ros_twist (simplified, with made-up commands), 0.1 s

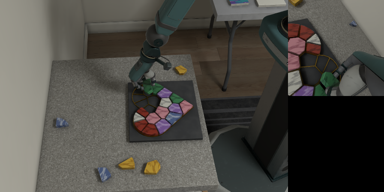R 531 -157 58, -35 0 -93, 92 -16 -35, 15, tips 15 26 124, 15 66 125, 7 45 63. Base. Camera 887 651 1063, -25 -59 -77, -92 39 0

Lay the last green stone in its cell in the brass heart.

twist: {linear: {x: 0.000, y: 0.000, z: 0.000}, angular: {x: 0.00, y: 0.00, z: 0.00}}
gripper: {position: 0.000}
thumb: {thumb_x: 0.000, thumb_y: 0.000, thumb_z: 0.000}
index: {index_x: 0.000, index_y: 0.000, index_z: 0.000}
middle: {middle_x: 0.000, middle_y: 0.000, middle_z: 0.000}
cmd_vel: {linear: {x: 0.000, y: 0.000}, angular: {z: 0.00}}
